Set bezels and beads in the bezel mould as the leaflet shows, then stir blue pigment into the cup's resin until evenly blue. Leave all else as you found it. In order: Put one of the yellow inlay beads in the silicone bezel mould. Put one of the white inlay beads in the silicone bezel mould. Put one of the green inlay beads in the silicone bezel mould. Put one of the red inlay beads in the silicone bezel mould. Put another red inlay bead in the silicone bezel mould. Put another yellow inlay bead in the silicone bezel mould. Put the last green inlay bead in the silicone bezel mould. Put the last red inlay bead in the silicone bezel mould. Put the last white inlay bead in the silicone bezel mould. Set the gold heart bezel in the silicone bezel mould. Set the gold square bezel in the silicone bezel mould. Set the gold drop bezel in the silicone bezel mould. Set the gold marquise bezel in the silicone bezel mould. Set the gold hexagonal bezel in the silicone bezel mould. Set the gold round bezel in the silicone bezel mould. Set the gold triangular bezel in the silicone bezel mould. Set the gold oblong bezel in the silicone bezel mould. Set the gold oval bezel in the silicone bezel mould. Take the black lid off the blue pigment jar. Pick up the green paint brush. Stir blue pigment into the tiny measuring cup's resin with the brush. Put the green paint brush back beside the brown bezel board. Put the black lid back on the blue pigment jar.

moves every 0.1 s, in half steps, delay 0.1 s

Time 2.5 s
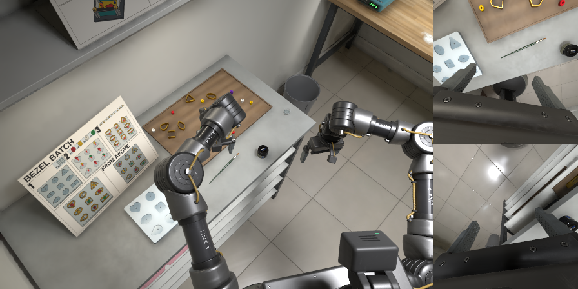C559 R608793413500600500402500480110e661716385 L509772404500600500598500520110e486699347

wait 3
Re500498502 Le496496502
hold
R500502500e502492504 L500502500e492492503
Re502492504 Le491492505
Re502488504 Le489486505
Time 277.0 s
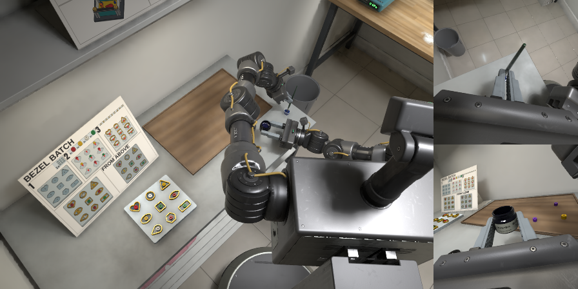C559 R558794448405500530530500595041e667758394 L589793481563577509513500401005e525729419

L517498512
L500500520
L485502504
L484500484
L498498484
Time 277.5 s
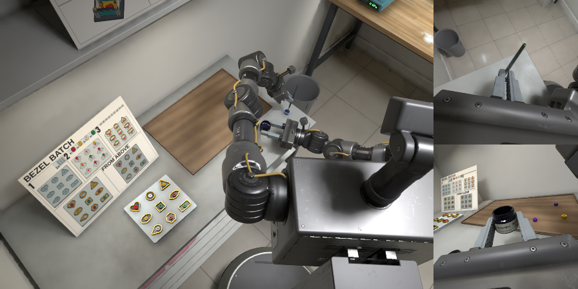C559 R559794448405500530530500595041e667758394 L590794482563577508513500401005e527727419

L517496496
L517498512
L500502518
L483500504
L482500484
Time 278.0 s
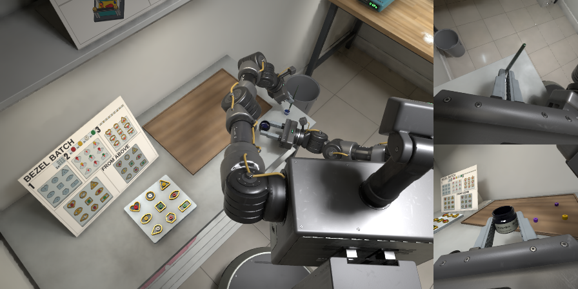C559 R559794448405500530530500595041e667758394 L591793483564577508513500401005e530725420

L498500484
L517498496
L519498512
L502500520
L485500504
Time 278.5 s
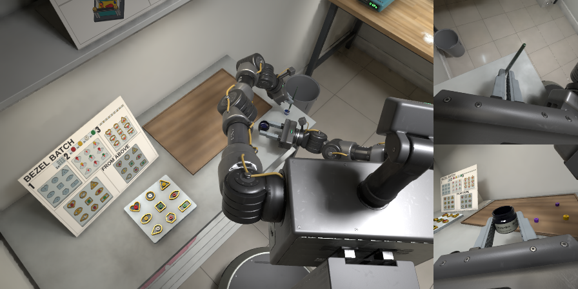C559 R558794448405500530530500595041e667758394 L592793482564577508513500401005e531724420

L482498484e445534488
L496500481
L517498494
L517500512
L500500520
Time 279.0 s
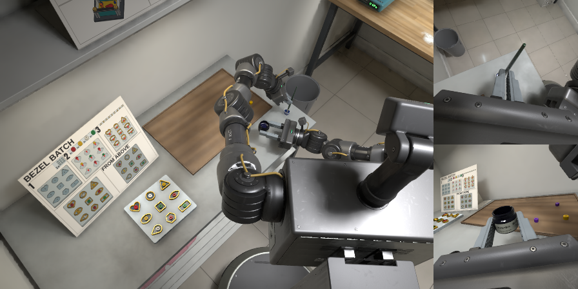C559 R557794448405500530530500595041e667758394 L591793481564576508513500401005e528726420

L485500504
L482500484
L494500485
L508498497
L518498504
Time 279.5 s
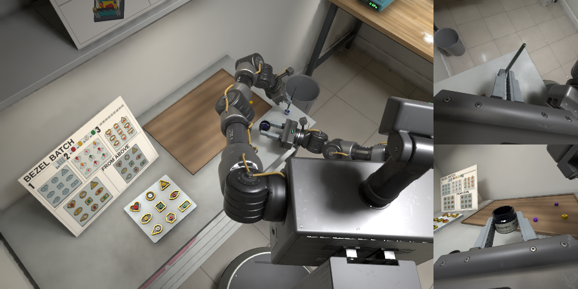C559 R557794448405500530530500595041e667758394 L589793481564576508513500401005e526728419

L514500504
hold
hold
hold
hold
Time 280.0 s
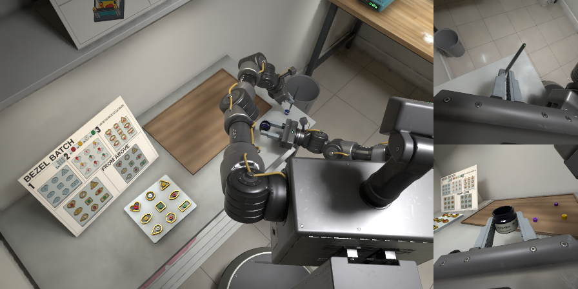C559 R558794448405500530530500595041e667758394 L591793481564577508513500401005e528727420

hold
hold
hold
hold
hold
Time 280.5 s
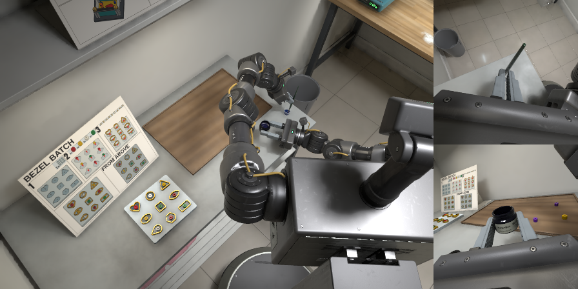C559 R558794448405500530530500595041e667758394 L591793481564577508513500401005e528727420

hold
hold
hold
hold
hold
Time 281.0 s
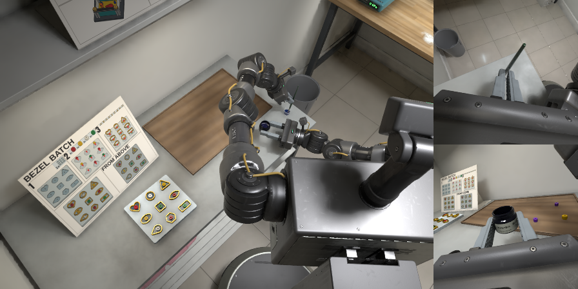C559 R558794448405500530530500595041e667758394 L591793481564577508513500401005e528727420

hold
L497500508
L491500511
L488498501
L490500483
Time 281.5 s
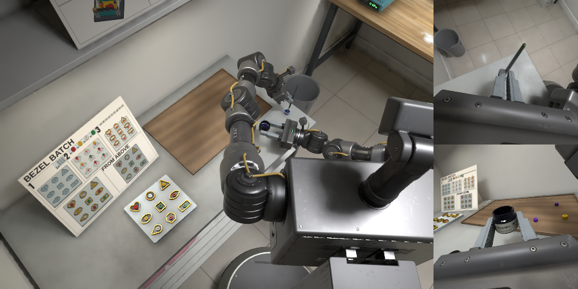C559 R558794448405500530530500595041e667758394 L590793483564577508513500401005e529725420

L504500484
L519498496
L515498512
L498500520
L485502504500500500500
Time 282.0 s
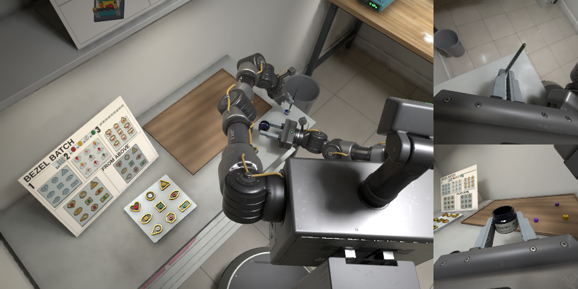C559 R558794448405500530530500595041e667758394 L591793482564577508513500401005e530725420

L486500484
L498500482
L515496496
L515498512
L500500520
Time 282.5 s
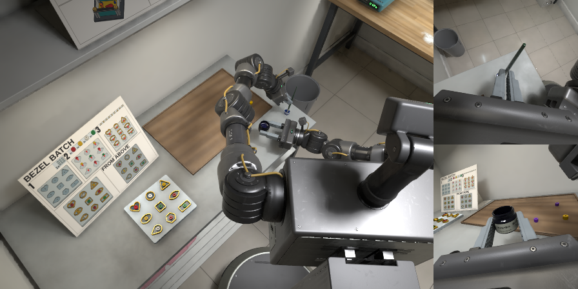C559 R557794448405500530530500595041e667758394 L591793481564576508513500401005e529727420

L487502505
L484500484
L496498483
L515496496
L517500512
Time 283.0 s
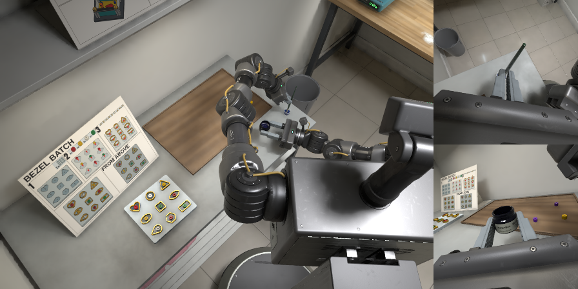C559 R557794448405500530530500595041e667758394 L590793480564576508513500401005e527728419

L502502518
L487502505
L484498484e458546483
L496498483e468542482
L515498496
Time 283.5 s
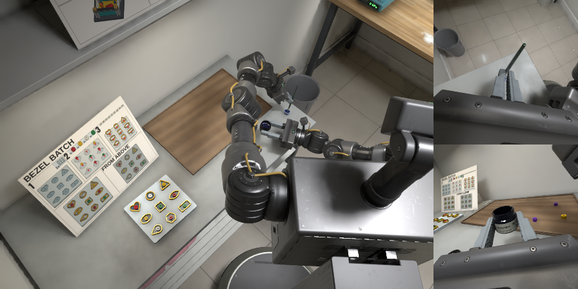C559 R558794448405500530530500595041e667758394 L590794481564577508513500401005e526730418

L517500512
L502502518
L489500505
L481498486
L490498481
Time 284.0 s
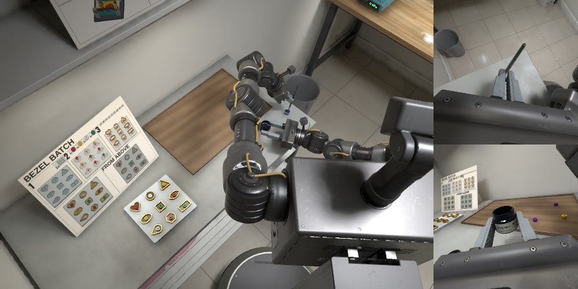C559 R559794448405500530530500595041e667758394 L591794482564577508513500401005e528728419

L511496493
L521500508
L512504517
L505502511500502500500
L505502494e514504500
